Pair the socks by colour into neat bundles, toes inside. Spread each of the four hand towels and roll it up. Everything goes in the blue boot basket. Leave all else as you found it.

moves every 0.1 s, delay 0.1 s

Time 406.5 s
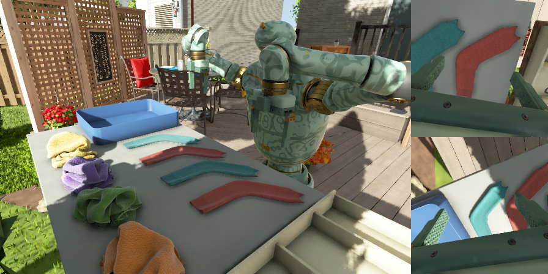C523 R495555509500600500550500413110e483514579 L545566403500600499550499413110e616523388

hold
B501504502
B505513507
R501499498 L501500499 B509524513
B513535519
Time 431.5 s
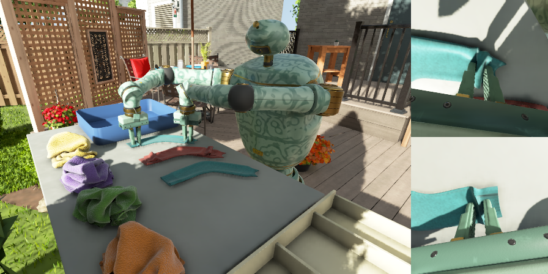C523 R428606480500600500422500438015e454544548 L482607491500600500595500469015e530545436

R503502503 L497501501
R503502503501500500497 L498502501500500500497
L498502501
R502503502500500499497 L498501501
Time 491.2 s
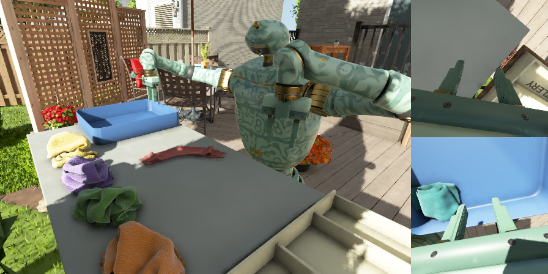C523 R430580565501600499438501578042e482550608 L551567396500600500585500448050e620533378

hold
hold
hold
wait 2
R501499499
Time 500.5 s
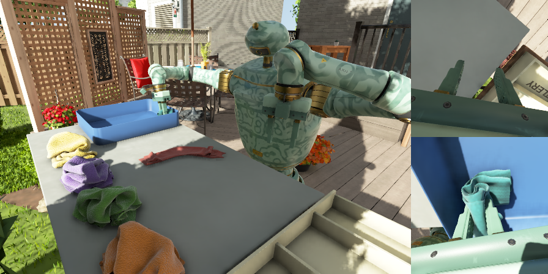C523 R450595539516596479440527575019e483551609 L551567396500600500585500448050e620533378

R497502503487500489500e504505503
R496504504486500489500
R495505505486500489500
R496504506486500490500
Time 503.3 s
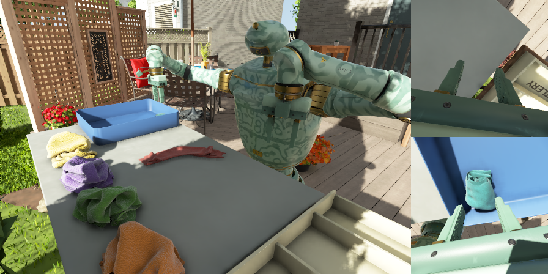C523 R445575541500600499438501578051e475547602 L551567396500600500585500448050e620533378

hold
R501499500
R503499497500499500500
R511499485500497500500
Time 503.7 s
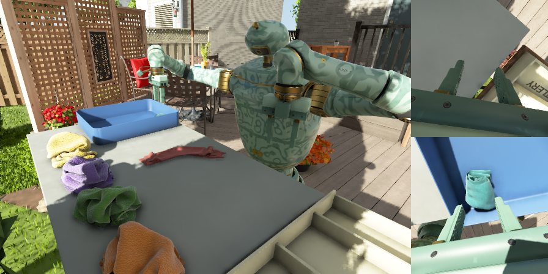C523 R445575541500600500438500578051e474547601 L551567396500600500585500448050e620533378

R520500472500494499500
R524499466500493499500
R525499465500493500500
R525499465499493500500
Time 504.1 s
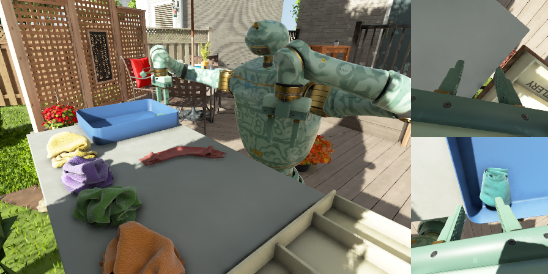C523 R453575529500600500431500572051e468546593 L551567396500600500585500448050e620533378

R525500465499493499500
R525500464500493499500
R525500465500494500500
R525503468499494500500
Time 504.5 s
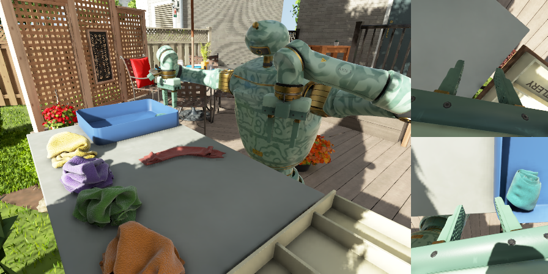C523 R464575514500600501424500565051e460546579 L551567396500600500585500448050e620533378

R524507470499494499500
R524510471499493499500
R524510471500493500503
R524509471500494500500
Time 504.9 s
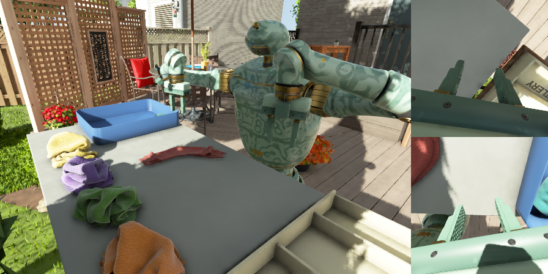C523 R475578500500600500418500557051e455548563 L551567396500600500585500448050e620533378

R524509471499494500500
R524509471499494500500
R525509472500494499500
R525510471500494499500
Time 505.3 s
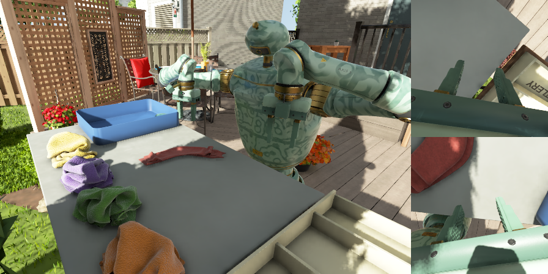C523 R485582487500600501413500549054e453551545 L551567396500600500585500448050e620533378

R524510471499494500500
R524509472499494500500
R525509471499494500503
R524509471499494500500
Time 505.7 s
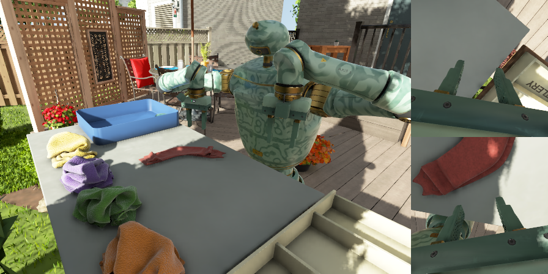C523 R496587475500600501409500541054e456553528 L551567396500600500585500448050e620533378

R523509473499494500500
R520511478499495500500
R518513482499497500500
R517514484500498500500
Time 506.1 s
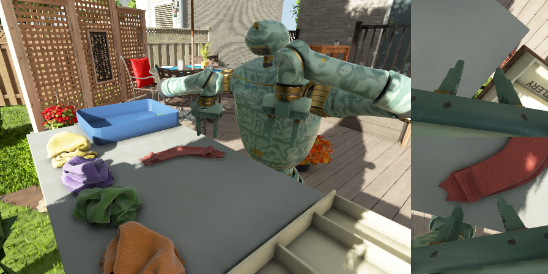C523 R506592463500600501406500533057e460556515 L551567396500600500585500448050e620533378

R515512486500498500500
R510507492
R503502498
hold
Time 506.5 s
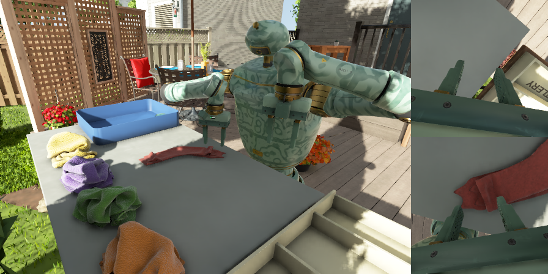C523 R511596458500600501405500531057e463558510 L551567396500600500585500448050e620533378

hold
R498506500499499500500e500509503
R496514500499498500500
R495517501499498500500
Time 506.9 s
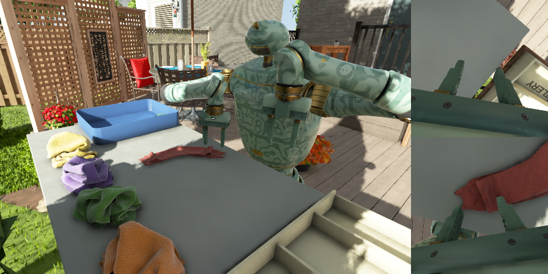C523 R510598458501600500405501530057e463561511 L551567396500600500586500448050e620533378

R495515500499498501500
R497512501
R499508501
R500504500
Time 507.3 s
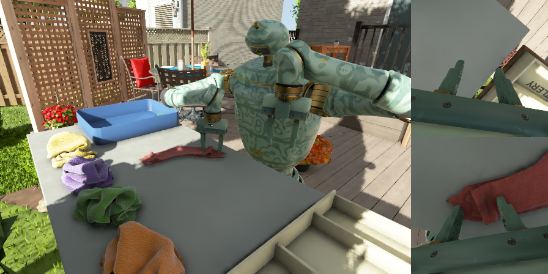C523 R508605458500600499404500528057e463564513 L551567396500600500585500448050e620533378

hold
hold
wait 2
R501501501
hold
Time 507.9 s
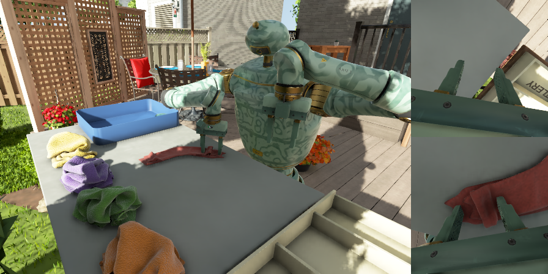C523 R508605458500600499404500528057e463564513 L551567396500600500585500448050e620533378

R500502501
hold
hold
R500502500
hold
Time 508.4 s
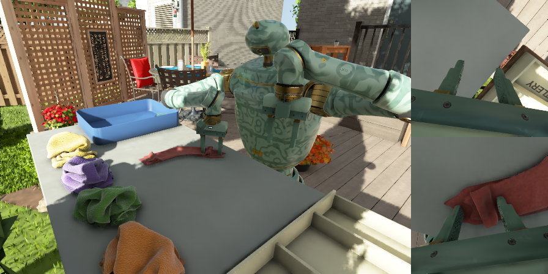C523 R508606458499600499404500528056e463565513 L551567396500600500585500448050e620533378

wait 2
R500501501500500499494
R498501501
R497502501500500500489
R497502501500500500500
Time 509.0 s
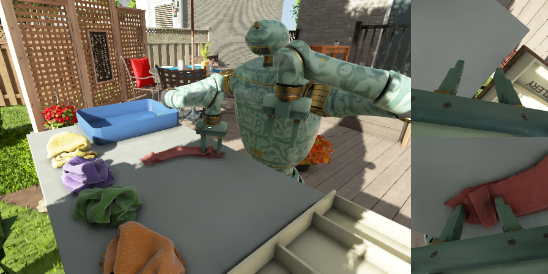C523 R508606458500600499404500528044e462564514 L551567396500600500585500448050e620533378

R497501502500500499493
R496502502
R497502502500500500495
R497502501
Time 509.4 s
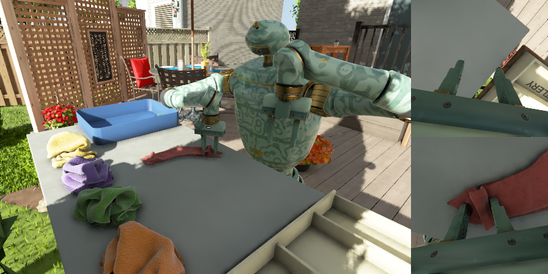C523 R506606459500600499404500528032e462564515 L551567396500600500585500448050e620533378

R497502501500500500493
R496501502
R496502502500500499495
R496502502
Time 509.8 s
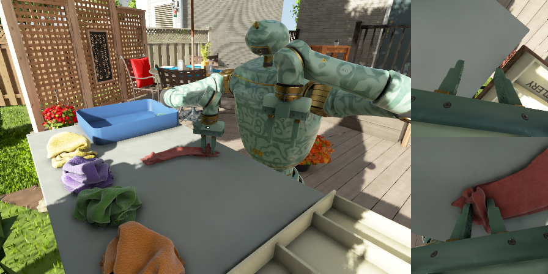C523 R505606459500600499404500528019e461564516 L551567396500600500585500448050e620533378

R497502502500500500494
R496502501
R496501501501500500493
R496502502500500500494
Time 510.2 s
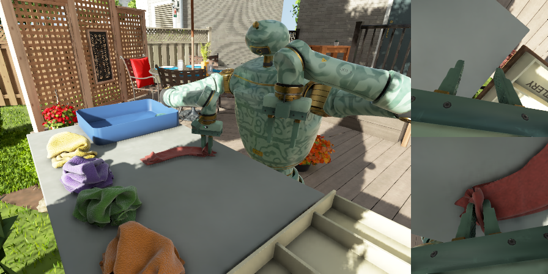C523 R503606460500600499404500528006e461564517 L551567396500600500585500448050e620533378

hold
hold
hold
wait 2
R499497501500500498500
